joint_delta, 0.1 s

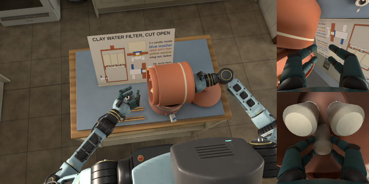R joints 14 45 -28 103 119 -64 16, 415 -77 1030, -3 97 -24, 99 0 -10, 35, tips 18 -25 130, 19 26 131, -19 24 130, -19 -23 130. L joints -17 54 -27 123 24 -1 -62, 433 120 978, 72 -66 -22, 60 75 -28, 29, tips 19 22 131, 19 -22 131, -19 -22 131, -19 22 131. Torso joints 793. Base. Camera 110 136 1941, 32 -4 -95, -13 -99 0

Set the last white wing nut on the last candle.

R502498498499499501501485t499523491i503464482m504466484r504534483 L556417530562508078539500t500500500i500500500m500500500r500499500 B500500500
